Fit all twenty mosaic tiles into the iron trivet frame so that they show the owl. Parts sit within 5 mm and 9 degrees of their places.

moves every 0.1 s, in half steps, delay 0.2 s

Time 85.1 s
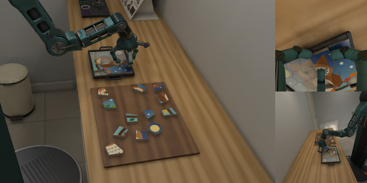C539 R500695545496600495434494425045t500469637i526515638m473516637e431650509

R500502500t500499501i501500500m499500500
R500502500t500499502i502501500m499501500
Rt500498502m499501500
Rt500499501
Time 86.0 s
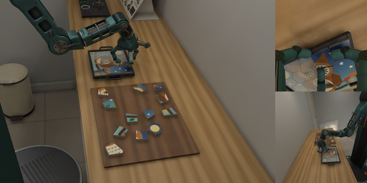C539 R501696545495600494434492425048t500468639i527516637m471516638e432649509

R500474488i502501500m499501501
R501468468501502498500t500499500i501501501m500500501
R500472439501504498500t500500499i498499500m502499500
R499480408501508498500t500502498i495497498m505497498
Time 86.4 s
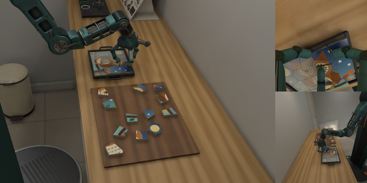C539 R501692543495600494434492425051t500468639i530517638m470517639e432650508

R500486385501510498500t500500499i498499499m501499499
R498490372500510500500t500502499i496498498m503498498
R498492368500512500500t500499500i501501500m499501499
R500492369501512498500t500499499
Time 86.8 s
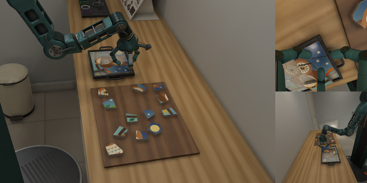C539 R501688523497600496430495429046t500469637i527516637m473516638e429652500

R499494371501512498500i502501500
R497498370499514497500
R499500366499514497500
R498502368501514498500
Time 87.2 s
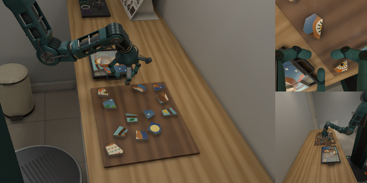C539 R501686495497600497424496436048t500468636i528516637m472516637e428652491

R500504369501512498500
R500506369500512500500
R499508371500510500500
R500510373499508497500
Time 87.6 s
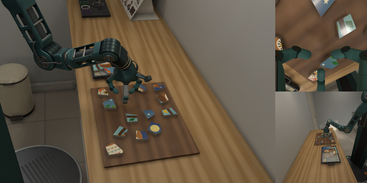C539 R501687467499600499418498443048t500468636i528516637m472516637e431650480

R499510387499506497500
R499510406501504498500
R499512432500504500500
R500516465
